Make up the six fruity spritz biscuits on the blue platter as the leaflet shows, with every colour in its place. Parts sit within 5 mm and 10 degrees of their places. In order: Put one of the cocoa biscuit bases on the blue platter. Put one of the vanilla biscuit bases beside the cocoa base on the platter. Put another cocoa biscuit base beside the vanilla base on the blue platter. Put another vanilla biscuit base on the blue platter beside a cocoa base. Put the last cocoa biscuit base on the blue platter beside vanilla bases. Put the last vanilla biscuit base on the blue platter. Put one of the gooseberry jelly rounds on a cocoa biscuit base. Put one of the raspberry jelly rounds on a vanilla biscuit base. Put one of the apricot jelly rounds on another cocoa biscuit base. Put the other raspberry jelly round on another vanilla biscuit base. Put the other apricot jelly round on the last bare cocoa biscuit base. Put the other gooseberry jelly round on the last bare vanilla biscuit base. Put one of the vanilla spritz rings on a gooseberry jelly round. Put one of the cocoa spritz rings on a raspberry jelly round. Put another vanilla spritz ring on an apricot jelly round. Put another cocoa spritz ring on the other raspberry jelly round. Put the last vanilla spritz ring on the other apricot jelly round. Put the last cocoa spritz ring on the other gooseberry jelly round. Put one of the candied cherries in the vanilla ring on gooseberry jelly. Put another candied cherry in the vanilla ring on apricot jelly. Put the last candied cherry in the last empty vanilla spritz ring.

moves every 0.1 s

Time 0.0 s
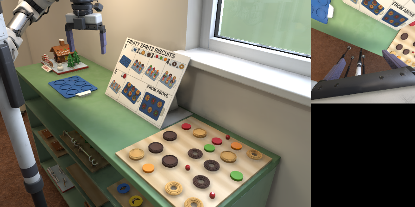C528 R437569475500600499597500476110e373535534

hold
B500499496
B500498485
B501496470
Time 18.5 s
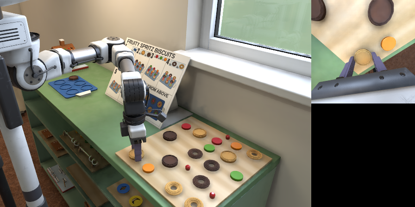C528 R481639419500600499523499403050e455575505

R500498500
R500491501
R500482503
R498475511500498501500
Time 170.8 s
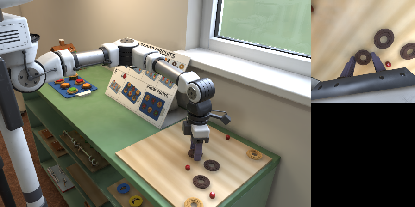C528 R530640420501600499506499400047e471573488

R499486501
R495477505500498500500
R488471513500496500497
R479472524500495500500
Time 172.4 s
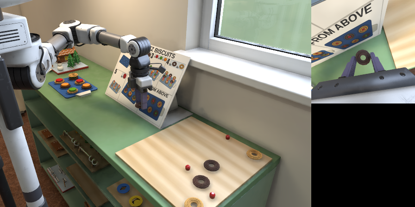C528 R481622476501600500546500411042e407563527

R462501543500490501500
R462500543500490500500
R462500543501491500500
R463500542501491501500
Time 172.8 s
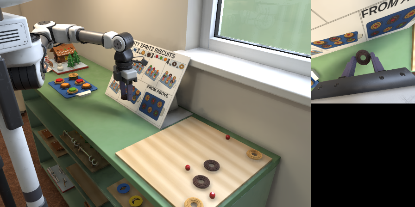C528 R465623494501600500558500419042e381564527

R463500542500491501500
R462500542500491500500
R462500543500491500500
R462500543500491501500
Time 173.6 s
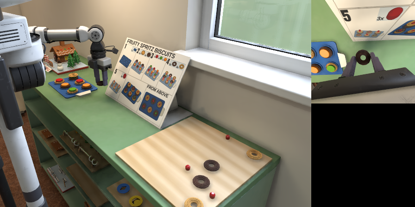C528 R433623531501600500578500437042e345566512

R463500543500490501500
R462499542501490500500
R462499542501490500500
R462499542500490500500
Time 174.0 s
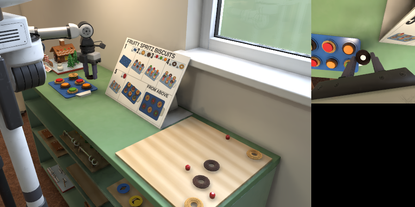C528 R417622550501600501586500449042e338567507

R463500542500490501500
R463502541501490501500
R465505539501492500500
R472507532500494500500
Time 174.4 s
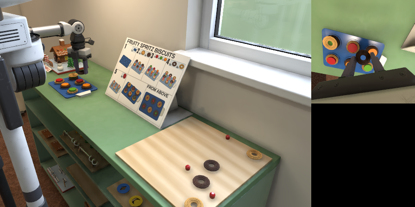C528 R401623568501600500592500462042e336567506

R482508522
R491507512
hold
hold
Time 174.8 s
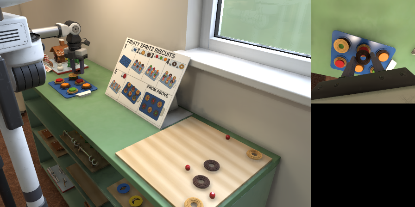C528 R396626574500600500593500464042e337569506

hold
hold
R500510499
R500519498
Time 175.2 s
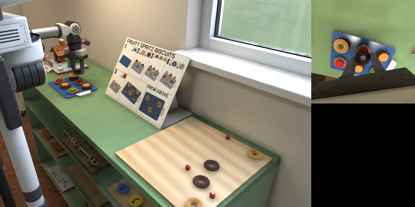C528 R396627574500600500593500464042e336569506

R500520498
R500515499
R500511500
R500507500
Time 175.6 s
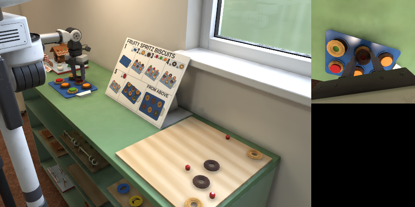C528 R396634573500600500593500464042e336573506

hold
hold
hold
R500500500501499500517
hold
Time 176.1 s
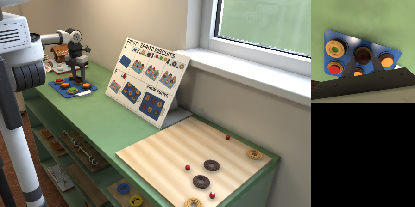C528 R396635573500600501594500465042e336573506

R500500500500500500500
hold
hold
hold
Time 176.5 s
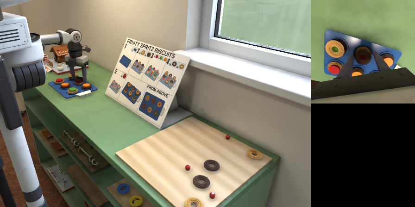C528 R396635573500600501594500465059e336573506

R500495500
R500486500e500496500
R504478494500501501500e500493500
R511473485500503501500e499487498
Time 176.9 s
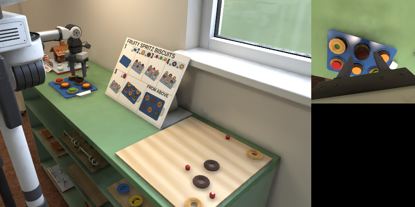C528 R398628571500600501593501464059e336571506

R519476473499505500500e498486497
R526484461499506500500e495492495
R530491455499507500500
R531496453499507500500
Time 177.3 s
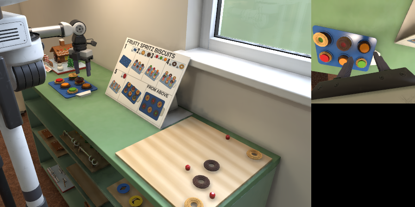C528 R409622555499600500589501455059e334567504

R531499452498507500500
R531499452498508500500
R531499452499508500500
R531499452499508500500
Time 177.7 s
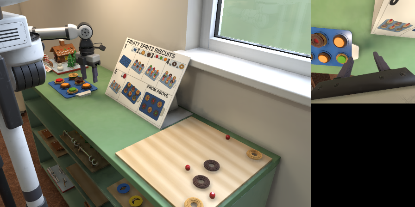C528 R421621534499600500584501445059e336565506

R531500451499508500500
R531500452499507500500
R531500452499507500500
R530500452499508500500
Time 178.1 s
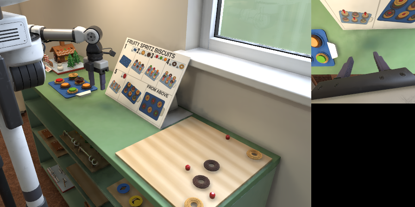C528 R434621513498600499577501436059e344564512

R530500452499508500500
R531500452499508500500
R531500452499507500500
R530500452499507500500
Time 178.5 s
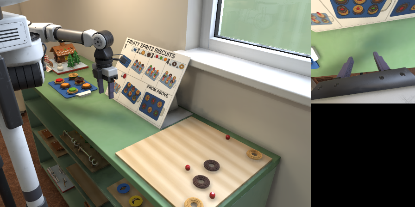C528 R447621492497600499569501428059e361561521

R530500452499508500500
R530500451499508500500
R530500451499508499500
R530500452500508499500
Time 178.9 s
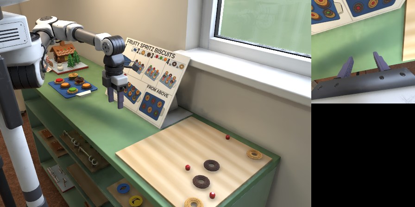C528 R459621471497600499560501420059e387559527

R530500452500507500500
R530500452499507500500
R530500452499508499500
R529500452500508499500
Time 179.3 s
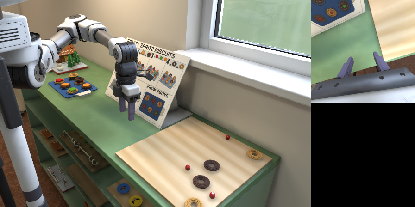C528 R472621450497600499551501414059e417557524

R529500451500507500500
R530500451500507500500
R530500452499508499500
R529500452499508499500
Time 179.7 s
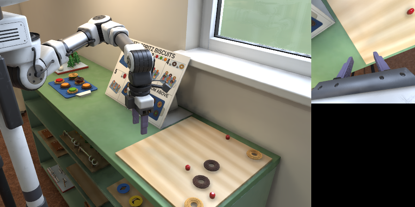C528 R485621429497600499541501409059e445556512

R529501451500508499500
R530501451500508499500
R529502452500508499500
R529502452500508499500
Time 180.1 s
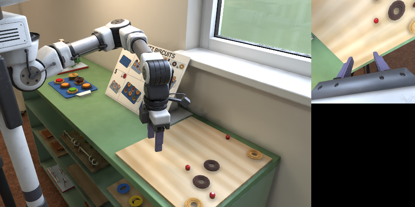C528 R497622408497600500530501405059e465556494

R529503452500508498500
R529504452499508498500
R529505452499508499500
R530506452500508499500
